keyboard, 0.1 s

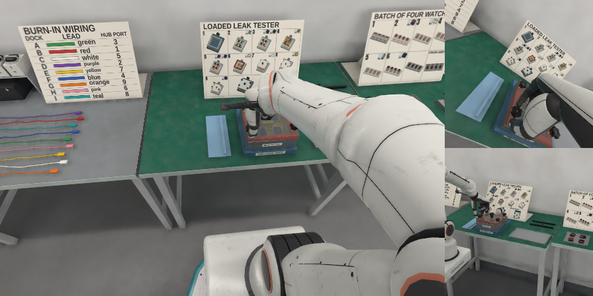R 96 554 490, 0 100 -1, 0 1 100, 20, tips 21 37 177, 21 95 178, 9 61 105, -14 57 94, -31 56 85. Base. Head -6 54. Camera 673, 0 81 59, 100 0 0

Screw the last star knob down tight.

> d1 r1 w1 x4 thumb 0 4 0 index 0 -2 0
